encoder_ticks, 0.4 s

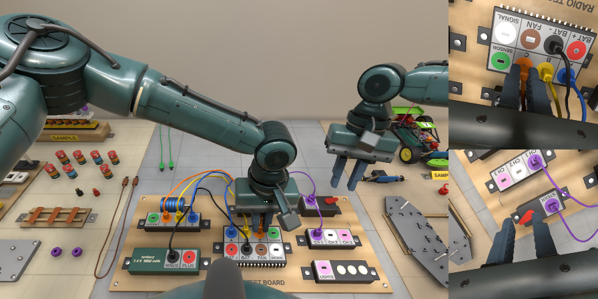R joints 109 53 -118 103 112 -84 59, 406 -254 926, -25 6 -97, 26 97 -1, 23. L joints 102 -2 -115 95 108 -64 89, 341 -76 863, -10 -1 -99, 0 100 -1, 10. Torso joints 364. Base. Head 0 43. Camera 110 1 1297, 73 0 -68, 0 -100 0
3289,2646,711,3220,3317,1097,2723,23,3212,2020,741,3127,3274,1324,3064,10,364,0,0,2048,2048,2538

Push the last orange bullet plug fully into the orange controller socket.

3289,2644,711,3215,3320,1094,2719,23,3193,2013,724,3118,3260,1338,3064,0,362,0,0,2048,2048,2538
